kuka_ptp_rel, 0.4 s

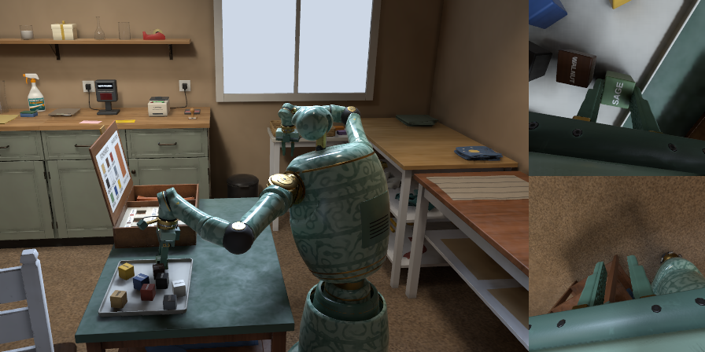R joints 145 44 -115 95 -111 112 -111, 584 -282 170, 9 -14 -99, -87 -50 -1, 30. L joints 127 116 -99 113 115 -116 99, 333 610 36, 7 16 -98, 90 -44 0, 35. Torso joints 140. Base. Camera -907 1364 834, 67 -67 -33, -70 -71 1

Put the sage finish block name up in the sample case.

R: PTP_REL {A1 -1.15, A2 -0.04, A3 -0.07, A4 -0.10, A5 -0.09, A6 -0.82, A7 0.43}
L: PTP_REL {A1 -1.54, A2 -2.48, A3 6.87, A4 -0.21, A5 7.89, A6 -8.33, A7 5.79}
L: GRIP(26.0)
SET_torso({t1 5.5})
